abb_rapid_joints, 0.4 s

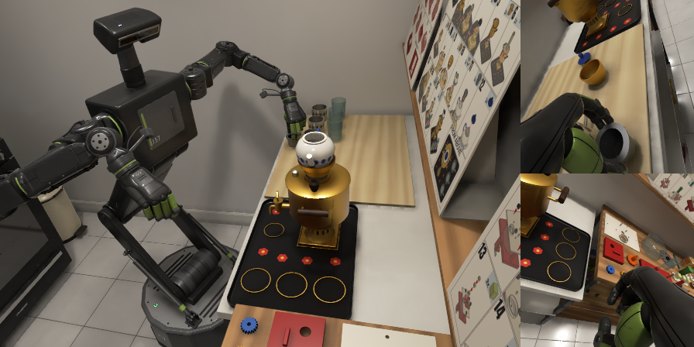R joints 100 81 -77 133 -102 82 -129, 391 -299 257, 0 0 -100, 100 0 0, 8, tips 17 31 106, 18 64 108, 7 43 74, -10 41 66, -22 39 60. L joints 83 109 -104 108 120 -46 -61, 295 468 59, -1 -1 -100, -75 66 0, 54, tips 15 -9 124, 24 -77 125, 6 -78 125, -10 -40 61, -21 -40 55. Torso joints 376. Base. Camera 1024 -708 827, -51 65 -56, 83 55 -12
T_ROB_R: MoveAbsJ [99.5,81.4,-76.8,132.6,-102.3,82.5,-128.6], vmax, fine, tool0;
T_ROB_R: g_MoveTo 7.5;
T_ROB_R: Set_thumb [17.5,30.8,106.2];
T_ROB_R: Set_index [17.6,63.6,107.8];
T_ROB_R: Set_middle [6.6,43.0,73.9];
T_ROB_R: Set_ring [-10.2,40.5,66.1];
T_ROB_R: Set_little [-21.7,38.8,59.5];
T_ROB_L: MoveAbsJ [82.7,109.0,-104.0,107.6,120.4,-46.1,-61.1], vmax, fine, tool0;
T_ROB_L: g_MoveTo 54.0;
T_ROB_L: Set_thumb [15.0,-8.8,124.5];
T_ROB_L: Set_index [23.9,-77.5,125.1];
T_ROB_L: Set_middle [6.1,-78.2,125.3];
T_ROB_L: Set_ring [-9.7,-39.8,60.7];
T_ROB_L: Set_little [-21.4,-39.7,54.9];
Set_torso [375.7];
Set_base [0.0,0.0,0.0];

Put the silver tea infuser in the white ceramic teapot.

T_ROB_R: g_MoveTo 7.7;
T_ROB_R: Set_thumb [16.8,30.7,106.9];
T_ROB_R: Set_index [17.6,63.5,107.7];
T_ROB_R: Set_middle [6.6,43.0,74.1];
T_ROB_R: Set_ring [-10.2,40.6,66.3];
T_ROB_R: Set_little [-21.5,38.8,59.5];
T_ROB_L: MoveAbsJ [81.3,109.6,-96.6,113.5,115.1,-48.5,-50.3], vmax, fine, tool0;
T_ROB_L: g_MoveTo 39.4;
T_ROB_L: Set_thumb [16.0,-15.8,124.5];
T_ROB_L: Set_index [23.5,-73.4,124.7];
T_ROB_L: Set_middle [6.1,-74.7,124.9];
T_ROB_L: Set_ring [-9.6,-40.9,58.9];
T_ROB_L: Set_little [-21.5,-41.2,52.3];
